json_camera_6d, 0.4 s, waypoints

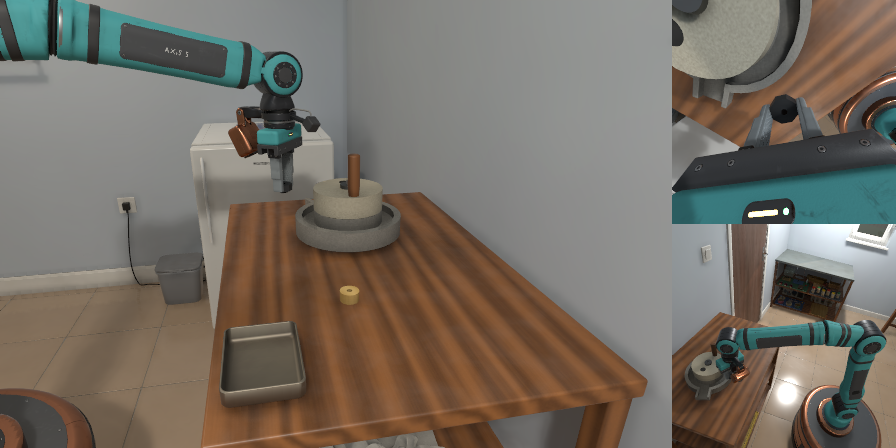R -114 -88 957, 2 93 36, -37 34 -86, 34. Camera 1185, -1 -93 -37
{"arm": {"position": [-0.114, -0.088, 0.957], "rotation": [0.928, 0.120, -0.351, -0.371, 0.343, -0.863], "gripper": 0.034}}

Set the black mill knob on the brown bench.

{"arm": {"position": [-0.144, -0.014, 0.986], "rotation": [0.828, 0.198, -0.525, -0.561, 0.309, -0.768], "gripper": 0.000}}
